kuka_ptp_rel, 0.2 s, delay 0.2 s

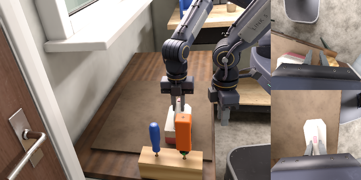R joints -27 71 8 63 -29 60 -27, 523 103 112, 0 0 -100, -97 25 0, 18. L joints -2 31 -4 117 -32 36 25, 401 220 135, 0 0 -100, 0 100 0, 25. Torso joints 506. Camera 611 809 625, 7 -86 -51, -99 0 -14

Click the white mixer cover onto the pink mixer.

R: PTP_REL {A1 -0.01, A2 -0.11, A3 0.01, A4 0.02, A5 0.03, A6 0.08, A7 -0.03}
R: GRIP(0.2)
L: PTP_REL {A1 -0.02, A2 -0.07, A3 0.02, A4 0.01, A5 0.02, A6 0.06, A7 -0.01}
